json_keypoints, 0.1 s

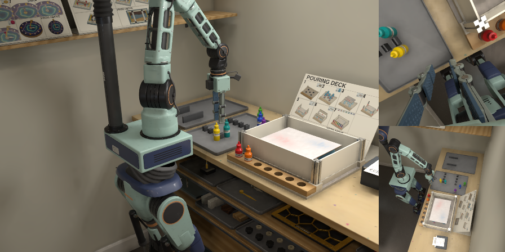R 349 42 1023, 0 -1 -100, -25 -97 1, 32. Base. Camera -726 -1227 1647, 55 75 -37, 80 -60 -4
{"arm": {"points": [349.1, 43.6, 1143.2, 355.8, 67.5, 1022.9, 342.8, 17.2, 1023.4]}, "base": [0.0, 0.0, 0.000]}

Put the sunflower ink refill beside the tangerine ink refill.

{"arm": {"points": [377.8, 88.7, 1141.8, 384.8, 113.7, 1021.8, 371.4, 63.6, 1021.8]}}
